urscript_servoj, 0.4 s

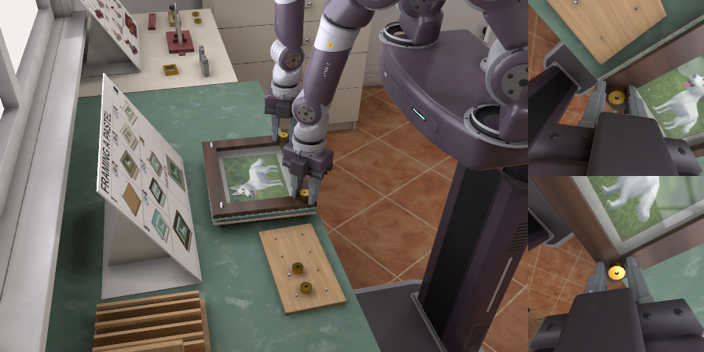R joints 9 28 54 98 -18 0 -60, 333 -232 67, 1 0 -100, 93 -36 1, 32. L joints -34 30 55 81 -1 13 79, 343 2 67, 0 0 -100, 70 -72 0, 31. Torso joints 809. Base. Camera 620 822 792, -17 -77 -62, -98 21 1
servoj([0.1546, 0.4869, 0.9391, 1.7059, -0.3122, 0.0017, -1.0480]) # right
rq_move(169) # right
servoj([-0.5877, 0.5316, 0.9681, 1.4072, -0.0213, 0.2325, 1.3821]) # left
rq_move(172) # left
set_torso([0.809])
set_base([0.000, 0.000, 0.0000])

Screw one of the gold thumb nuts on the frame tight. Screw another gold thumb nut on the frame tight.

servoj([0.1588, 0.5116, 0.9048, 1.7237, -0.7133, -0.0038, -1.4257]) # right
rq_move(255) # right
servoj([-0.5868, 0.5406, 0.9558, 1.4119, -0.0050, 0.2305, 2.1472]) # left
rq_move(255) # left
set_base([0.000, 0.000, 0.0001])
